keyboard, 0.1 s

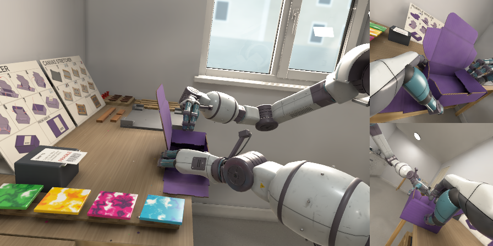R 47 311 970, -7 71 -71, -5 -71 -70, 46, tips 21 19 153, 30 86 155, 6 85 154. L 47 360 770, -5 53 85, 100 8 1, 119, tips 22 15 150, 32 -139 147, 6 -135 152. Base. Camera 1227, 3 28 96, 99 -10 0

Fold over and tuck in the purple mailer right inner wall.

R> d1 r2 w1 x10 thumb 0 4 -1 index 0 -3 -1 middle 0 0 -1 L> x2
